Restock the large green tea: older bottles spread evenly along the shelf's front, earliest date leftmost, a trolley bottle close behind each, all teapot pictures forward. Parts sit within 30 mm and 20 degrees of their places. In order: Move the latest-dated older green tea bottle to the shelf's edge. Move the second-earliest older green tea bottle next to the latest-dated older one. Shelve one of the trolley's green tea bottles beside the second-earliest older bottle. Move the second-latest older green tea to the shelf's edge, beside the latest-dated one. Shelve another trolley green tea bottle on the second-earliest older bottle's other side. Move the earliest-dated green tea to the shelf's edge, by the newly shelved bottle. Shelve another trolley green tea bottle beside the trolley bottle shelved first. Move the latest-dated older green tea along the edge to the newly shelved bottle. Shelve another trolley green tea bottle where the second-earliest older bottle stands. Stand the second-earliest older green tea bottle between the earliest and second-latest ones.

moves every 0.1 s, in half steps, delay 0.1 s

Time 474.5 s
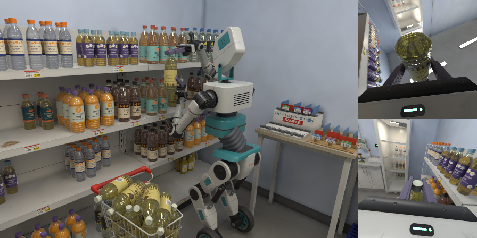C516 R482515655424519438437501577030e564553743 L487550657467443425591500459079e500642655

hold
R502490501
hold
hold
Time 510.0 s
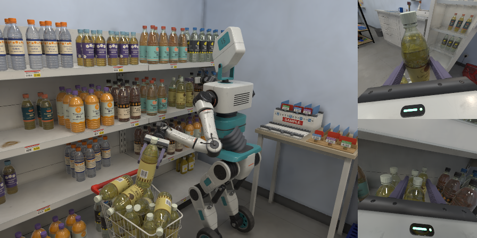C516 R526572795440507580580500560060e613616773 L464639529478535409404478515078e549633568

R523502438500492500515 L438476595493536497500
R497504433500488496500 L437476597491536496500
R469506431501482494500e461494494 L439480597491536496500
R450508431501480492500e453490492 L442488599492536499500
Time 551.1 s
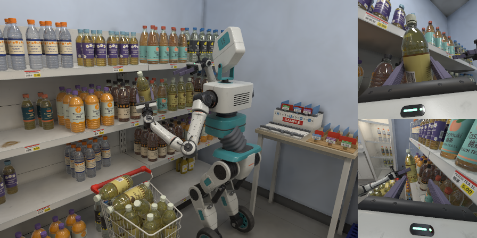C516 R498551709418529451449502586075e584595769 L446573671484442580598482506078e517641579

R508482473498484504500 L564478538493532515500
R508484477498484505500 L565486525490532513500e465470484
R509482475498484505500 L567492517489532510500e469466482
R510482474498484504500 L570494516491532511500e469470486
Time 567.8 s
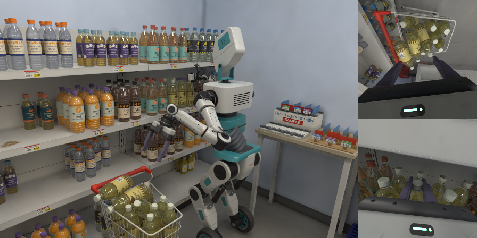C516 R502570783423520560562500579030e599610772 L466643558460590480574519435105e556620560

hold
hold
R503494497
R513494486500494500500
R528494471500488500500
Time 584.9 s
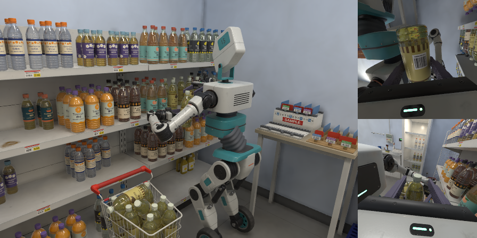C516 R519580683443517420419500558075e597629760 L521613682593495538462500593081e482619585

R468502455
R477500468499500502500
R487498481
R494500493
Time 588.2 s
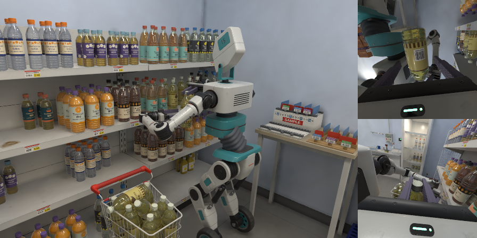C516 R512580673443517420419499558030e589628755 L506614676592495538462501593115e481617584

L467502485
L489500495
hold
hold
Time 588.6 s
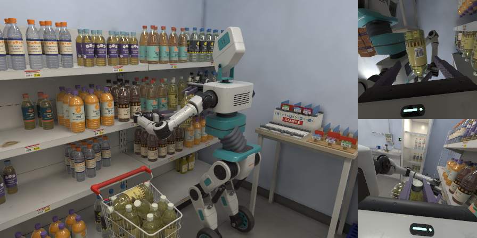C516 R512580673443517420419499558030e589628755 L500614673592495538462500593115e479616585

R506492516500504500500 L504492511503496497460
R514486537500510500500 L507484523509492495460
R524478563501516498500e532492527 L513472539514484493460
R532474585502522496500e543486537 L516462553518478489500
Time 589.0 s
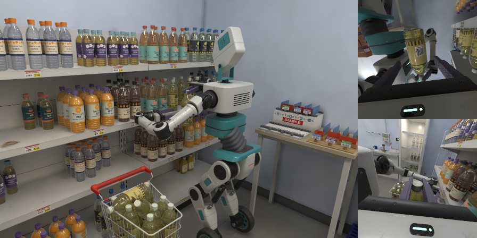C516 R514579679439517423422500562030e591627757 L501612677591491541458497591108e480617586

R538470596502526496500 L515456559522474486469
R541470599501526498500 L514454561522472486500
R544472597500526500500 L515456559522474486500
R545478595500526500500 L515454559523474484500e536552518
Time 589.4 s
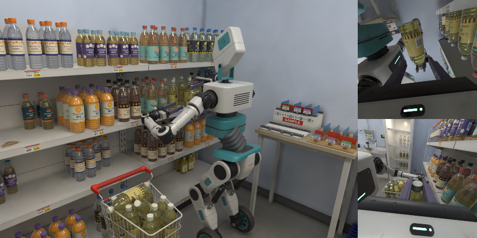C516 R522573700425519436435501576030e603624766 L504602690579474555441489580075e484623586

R545482595498524499500 L515454559523472484500e538556524
R547482596500524500500 L513454559522472486500e538554528
R551484595500526500500 L511456558520472485500
R553488596500526500500e577502500 L511454558518472484500
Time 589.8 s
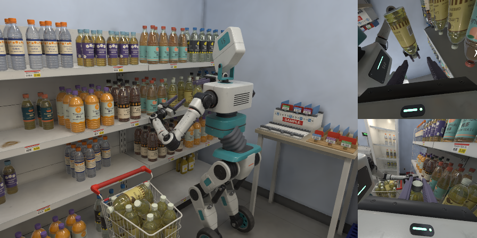C516 R533569721414519452451501587030e620623771 L507592704563455564424484563066e492635591

R556490595500526500500e571510493 L511454558514472482500
R556492595500528500500 L507452558509472480500
R558494594500528500500 L505450557506472476500
R562494596500528500500 L502450558504472476500
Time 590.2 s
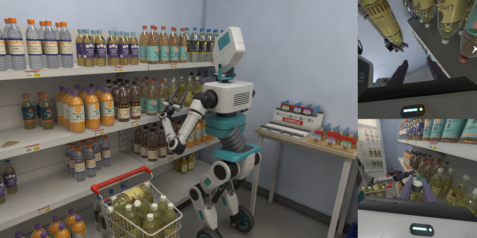C516 R546568742406519470470501595030e637624769 L509581717541441570411491544066e501645600

R564496597500528500500 L502452558504472476500
R564498592498528499500e536514479 L503454556502472477500
R560500582498524499500 L502458554496474479500
R549500566500520500500 L502466554491476481500
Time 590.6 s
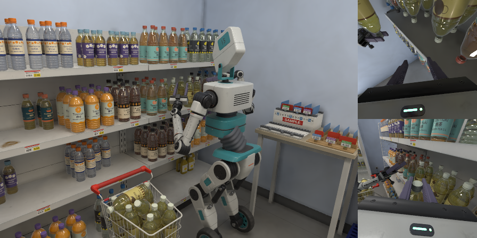C516 R560568762402519490490501600030e648627764 L510571730514434574403507524066e509653614

R531498543500514500500 L502476554483476484500
R513496519 L501482551476478485500
R504496506 L499488546471480487500
R501496503500502500500 L499492546470480489500
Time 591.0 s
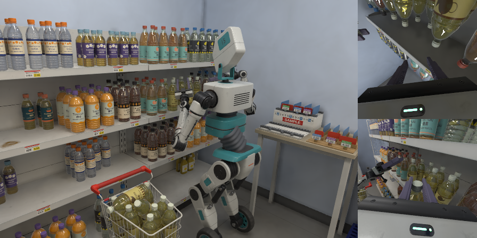C516 R566569770402519498498501600030e651628762 L510565741492445583403522505066e505652627

L499498541469480491500
L500502533469482495500
L500510524466486502500
L499514517464488506500
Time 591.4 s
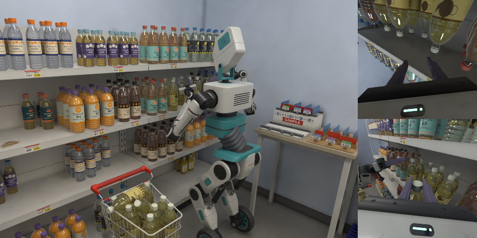C516 R566569770402519499499501600030e651628762 L511565750478466591404525486066e495643645

L499516513464488508500
R501496498 L500516511464490508500e479448561
L500516511464490508500e486446561
L497516512465488509500e495448564
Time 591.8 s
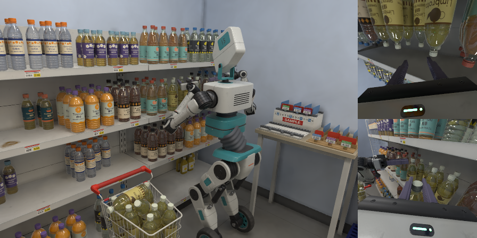C516 R566569770402519499499501600030e651628762 L511568753471490595405513473066e490633658

L501514518468486508500e507450567
L500512529473484506500
L501508551483482503500
L497504571491478500500
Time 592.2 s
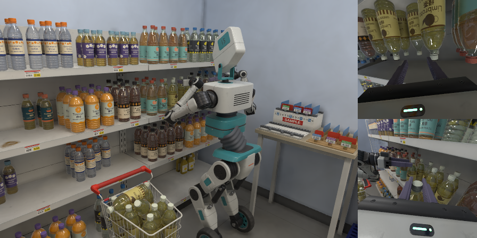C516 R566569770402519499499501600030e651628762 L511571759461509592408501461066e491622672

L482500584496474498500
L467498588500470500500e535460549
L458498584502470501500e532460541
L457498575502474501500e533466534
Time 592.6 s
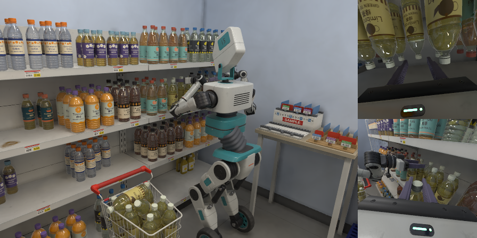C516 R566569770402519499499501600030e651628762 L506572778442511581419499442066e500614684

L470498552503482499500e524474524
L482498529503490499500
L491498511
L497500501500500500500
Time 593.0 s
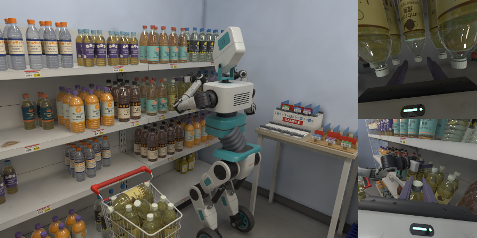C516 R566569770402519499499501600030e651628762 L500571788433511573426500432066e506607691

hold
hold
L490500508
L478500519
L469500530
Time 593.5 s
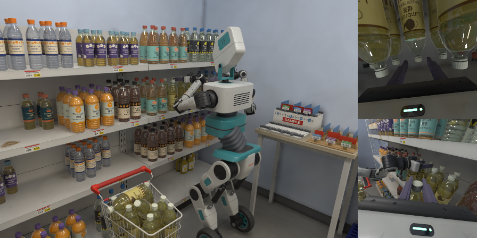C516 R566569770402519499499501600030e651628762 L499572789433511573426500432066e506607691

L461500537
L458500540
L459500538500500500460
L470498528500500500460
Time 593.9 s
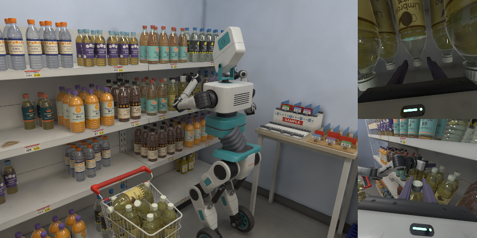C516 R566569770402519499499501600030e651628762 L491572797433511573427500432066e505604691

L481498518501500498460
L492500507501500498460
L499500502500500500467
hold
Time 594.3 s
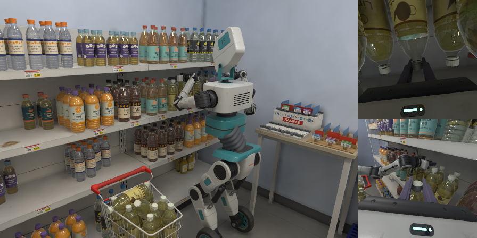C516 R566569770402519499499501600030e651628762 L486572801432512573427501432030e506602693

hold
hold
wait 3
L498498499
L498494499
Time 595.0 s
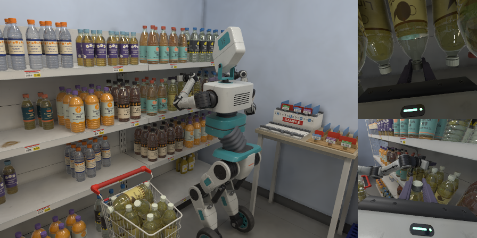C516 R566569770402519499499501600030e651628762 L486572801432512573427500432030e506602693

L498486499
L501476498
L503474497
hold
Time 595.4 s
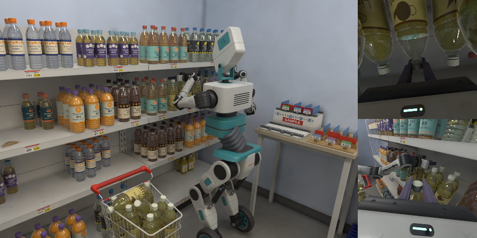C516 R565569770402519499499501600030e651628762 L485571802432513572427500432030e506600693

L503488497
hold
L502492496
hold
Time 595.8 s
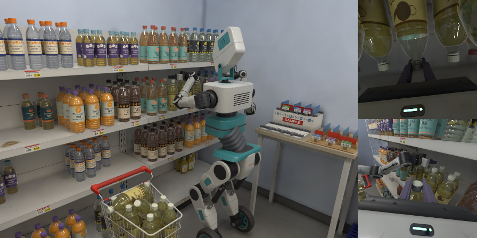C516 R565569770402519499499501600030e651628762 L486569802432512573427500432030e506599693

hold
hold
R485496500500492500500 L515494487502506501500e484506491
R463496503500486500500 L529494474502514501500
R442494507501482503500 L549496459498524499500
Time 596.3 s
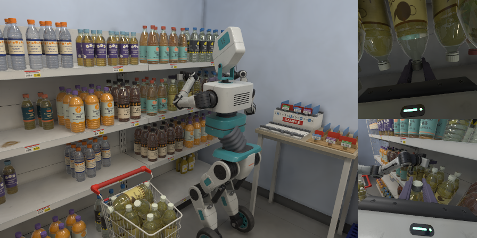C516 R564569771402520496497501600030e651627763 L487569801434511574426500433030e505600692

R432496511501484503500 L567496443498532499500
R440494517501502503500 L580496435500536500500
R453494523500522500500 L581496431502536501500e469538462
R463494525500532500500 L579494428501536503500e467532461
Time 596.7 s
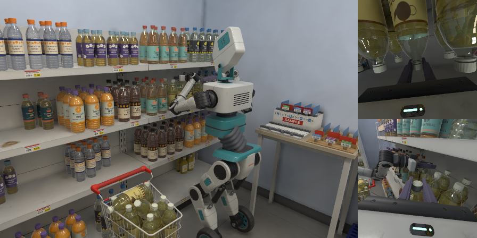C516 R550569774402519488488501599030e645624767 L501569790452512587412500452030e498610685

R465492524502536501500e494490508 L569494424499538502500e468528459
R463492514502532501500 L549496415498536499500e461528450
R458492496500526500500 L531496407500534500500e453524439
R451494472500520500500 L510496406500532500500
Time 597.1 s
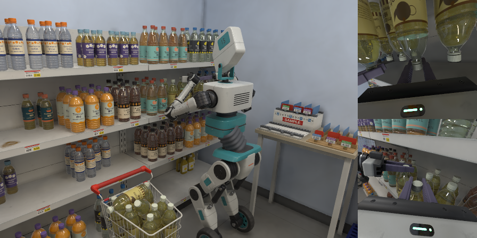C516 R541569779403519513513500599030e643622769 L515569773478512597402500478030e490617675

R444492455499514502500 L490494410500528500500
R436494462499516502500 L466494415500522500500
R431494482500524500500 L448496420500518500500
R428492498502532501500 L440496423502514501500
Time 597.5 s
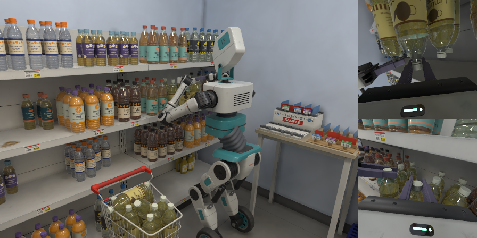C516 R528569772405519526527501596030e631618774 L513569753499512599400500499030e479621658

R429490507502534501500 L440494425502512501500
R435490519502532501500 L443494431
R440492530500528500500 L451494443
R446492546499522502500 L470494465
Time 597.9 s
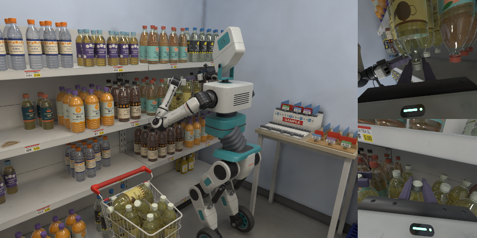C516 R512569774415519548549501587030e607612774 L500569737508512599400499508030e472623634

R450492558501518503500 L484494482
R452492564502518501500
R451494561500516500500
R451492559500516500500
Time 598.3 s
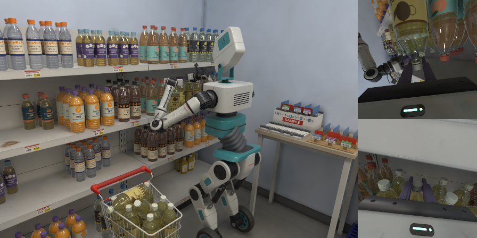C516 R499569786423519561562501578030e597609772 L496569732507512599400499507030e472623627

R453492560502516501500
R462494551502512501500
R472498538501510503500
R488504521
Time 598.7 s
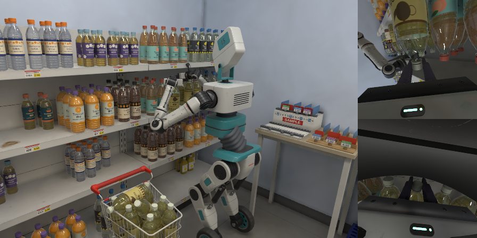C516 R488569798430519569571500571030e589606769 L495569732507512599400499507030e472623627

R499506506500502500500
R504508500
R503504499500500500530
hold
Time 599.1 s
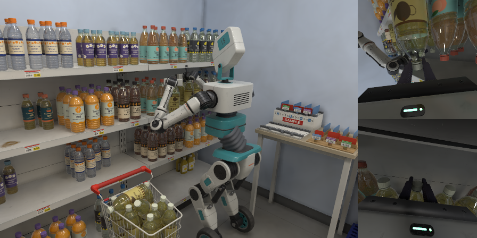C516 R486572801432519571573501569030e588607768 L495569732507512599400499507030e472623627

hold
hold
hold
hold
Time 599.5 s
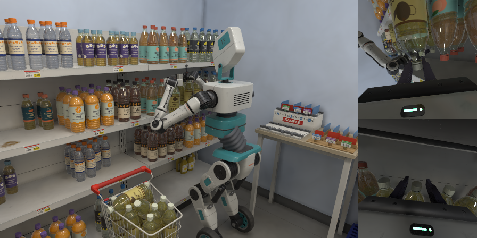C516 R486571801432518571572501569060e588607768 L496569732507512599400499507030e472623627

hold
hold
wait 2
R511500490
R523500478
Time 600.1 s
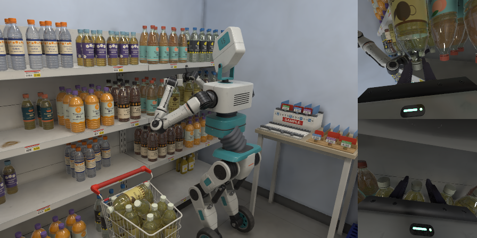C516 R486572801432519571573501569060e588607768 L496569732507512599400499507030e472623627

R540500461e515510505
R552500447e519510506
R560498439e517512506
R563498438500498500500 L502496501
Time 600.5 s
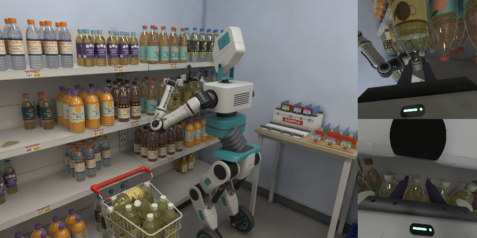C516 R494572793432519571572501569060e591609769 L496569732507512599400499507030e472623627

R563500438 L508496510500498500500
R565500439 L519496522500496500500
R565500444498498499500 L533496539501492498500
R563500452497494497506e511500505 L542494552503490499500
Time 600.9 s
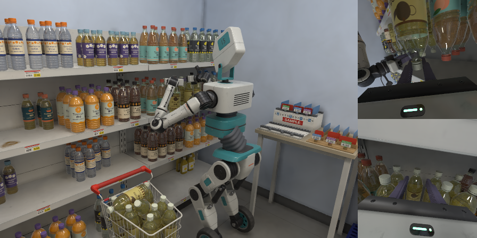C516 R508572779431518570571501570060e593612769 L497569734506512599400499506030e472623631

R556502477496488494500e529500513 L549492557502490501500
R550504501493482490500 L548494559500490500500
R549506518492474488500 L548496559500488500500
R548506526494468489500 L546494558500488500500
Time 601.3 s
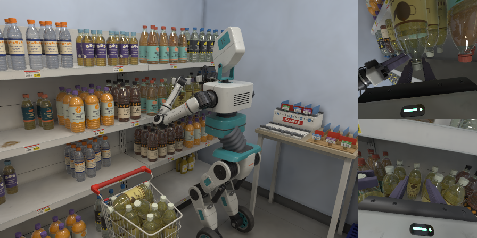C516 R520573773426523563565500576060e600613771 L507569747498512599400500498030e475621649

R553502524495466491500 L534494561500484500500
R557498515495464496500 L521492566502478501500
R563496506496464500500 L506494570502470501500
R570494501497464503500 L492494571500466500500
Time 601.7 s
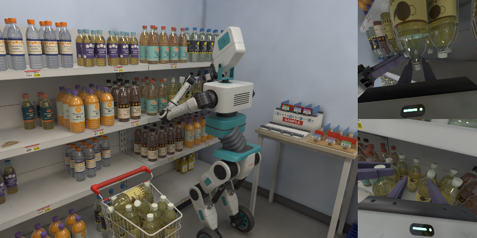C516 R532573778414531541543500590066e620618774 L515568761485511598401500485030e484618668

R578488491499466506500e561536477 L485494568500464500500
R584486483501468512500 L478494564502464501500
R587486478502470514500 L464496556502468501500
R584486474502474514500 L453496545500472500500
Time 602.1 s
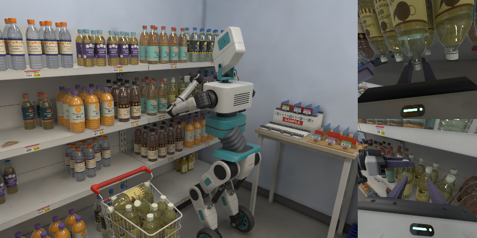C516 R549571777405526516518502598066e634626768 L513568777459511591409500459030e495611683

R561490477504482511500 L459502528500480500500
R538494484504490506500 L474506515500488500500
L487512505
R503500497 L496510500
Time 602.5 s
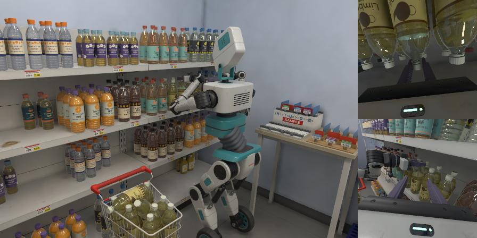C516 R563569773402518503503500600066e638631763 L505570785446511583416500445030e500608687

L499506497
L499502497502500501530
hold
hold
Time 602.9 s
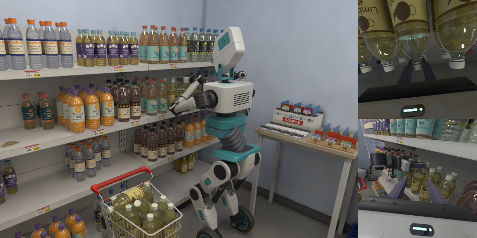C516 R564569772402518503503500600066e638632763 L505572785445511583416500445030e499610686

hold
hold
hold
hold
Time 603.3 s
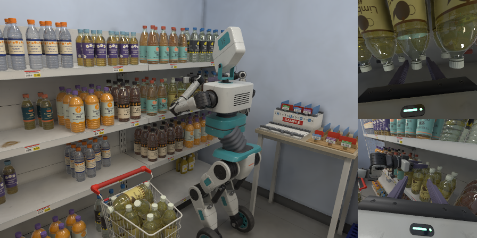C516 R564569772402518503503500600066e638632763 L504571785445510583416500445060e499610686

hold
hold
hold
L508500488
L516500474
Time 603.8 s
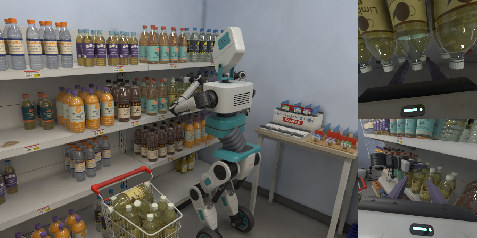C516 R564569772402518503503500600066e638632763 L505572784445511583417500445060e499610686

L531500455e497506497
Re491502500 L540500441498502499506
L538496436499506497500
L524496436498510495500
